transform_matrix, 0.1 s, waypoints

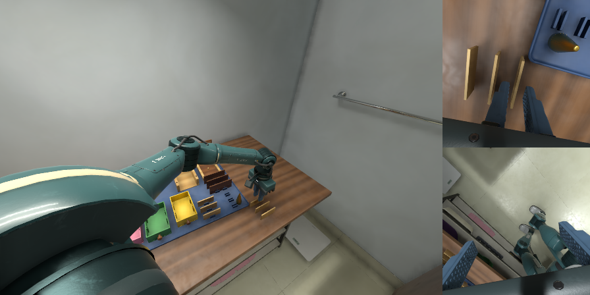R 370 -278 420, -1 -1 -100, -76 -65 1, 110. L 557 231 57, 0 0 -100, 35 94 0, 20. Base. Head 40 34. Camera 97 57 625, 63 53 -56, 64 -77 0
right matrix: 0.646 -0.764 -0.006 0.370 -0.764 -0.645 -0.007 -0.278 0.001 0.009 -1.000 0.420; gripper: 0.110
left matrix: -0.936 0.352 0.003 0.557 0.352 0.936 -0.003 0.231 -0.004 -0.002 -1.000 0.057; gripper: 0.020
base: 0.000 0.000 0.000
head: 0.699 0.593

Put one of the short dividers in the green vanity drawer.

right matrix: 0.654 -0.757 -0.006 0.370 -0.757 -0.654 -0.006 -0.278 0.001 0.009 -1.000 0.419
left matrix: -0.936 0.352 0.003 0.559 0.352 0.936 -0.003 0.232 -0.004 -0.002 -1.000 0.037
head: 0.706 0.603
